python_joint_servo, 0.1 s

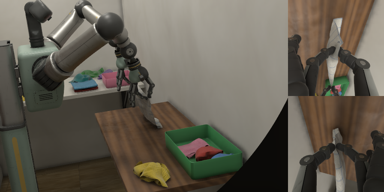R joints 131 36 -117 125 -69 9 -4, 499 -164 179, 28 0 -96, -96 2 -28, 0, tips 0 -11 144, 23 78 145, 0 7 146, -23 77 145. L joints 132 19 -112 117 -68 15 7, 496 53 207, 29 0 -96, 96 0 29, 0, tips 0 7 145, 23 -78 145, 0 -7 149, -23 -88 141. Torso joints 648. Base. Camera -3 -1859 686, 27 92 -27, 95 -30 -9
right.servo_j([2.278, 0.635, -2.043, 2.174, -1.209, 0.157, -0.067])
right.gripper.move(0.000)
right.move_thumb(0.000, -0.011, 0.144)
right.move_index(0.023, 0.078, 0.145)
right.move_middle(0.000, 0.007, 0.146)
right.move_ring(-0.023, 0.077, 0.145)
left.servo_j([2.298, 0.334, -1.947, 2.044, -1.181, 0.261, 0.116])
left.gripper.move(0.000)
left.move_thumb(0.000, 0.007, 0.145)
left.move_index(0.023, -0.078, 0.145)
left.move_middle(0.000, -0.007, 0.149)
left.move_ring(-0.023, -0.088, 0.141)
torso.move(0.648)
base.move(0.000, 0.000, 0.000)

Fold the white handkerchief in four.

right.servo_j([2.274, 0.640, -2.063, 2.222, -1.188, 0.169, -0.031])
right.move_thumb(0.000, -0.004, 0.142)
right.move_middle(0.000, -0.005, 0.141)
left.servo_j([2.287, 0.332, -1.948, 2.097, -1.165, 0.264, 0.167])
left.move_thumb(0.000, -0.002, 0.141)
left.move_middle(0.000, 0.011, 0.140)
left.move_ring(-0.023, -0.089, 0.140)
